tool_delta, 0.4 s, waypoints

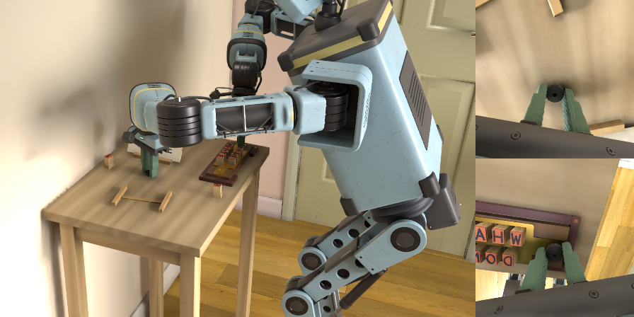R 49 824 1693, 0 100 1, -5 -1 100, 23. L -201 848 1525, -1 100 0, -69 -1 72, 23. Base. Camera 863, 2 46 89, 100 -5 0

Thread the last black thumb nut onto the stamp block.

R501500503500499500496 L500500493500500500495 B500500500
